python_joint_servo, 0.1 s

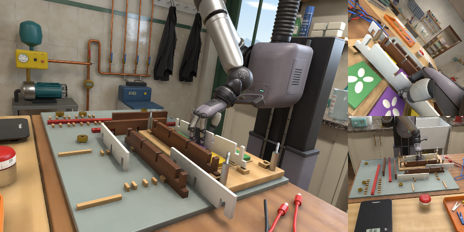R joints 133 -2 49 126 62 58 -39, 399 75 53, 11 5 -99, 99 -5 11, 6, tips 11 33 105, 18 46 107, 4 58 105, -13 48 105. Torso joints 756. Base. Camera 802 508 261, -55 -80 -25, -83 54 12
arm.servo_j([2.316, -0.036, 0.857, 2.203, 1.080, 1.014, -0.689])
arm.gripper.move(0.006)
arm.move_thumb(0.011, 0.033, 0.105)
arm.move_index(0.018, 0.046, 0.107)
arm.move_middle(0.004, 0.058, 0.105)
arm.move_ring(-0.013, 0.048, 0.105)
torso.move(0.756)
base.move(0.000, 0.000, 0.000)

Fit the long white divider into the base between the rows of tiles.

arm.servo_j([2.330, -0.026, 0.865, 2.208, 1.108, 1.004, -0.713])
arm.gripper.move(0.000)
arm.move_thumb(0.013, 0.049, 0.099)
arm.move_index(0.017, 0.039, 0.104)
arm.move_ring(-0.012, 0.044, 0.103)
